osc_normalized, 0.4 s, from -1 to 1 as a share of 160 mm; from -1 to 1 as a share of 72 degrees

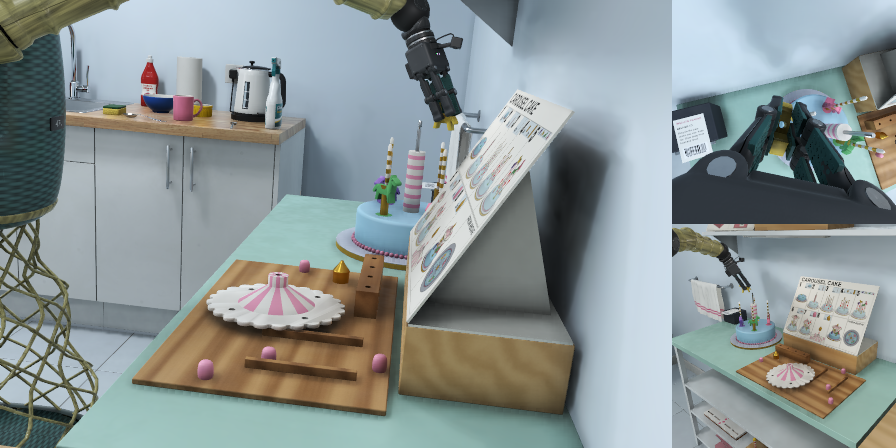R 1013 104 1125, 41 -28 -87, -57 -82 0, 16. Base. Camera 852 -1409 1244, -4 97 -25, 100 6 8

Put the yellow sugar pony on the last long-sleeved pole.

[-0.022, -0.360, -0.022, 0.001, 0.002, -0.165, 1.00, 0.000, 0.000, 0.001]
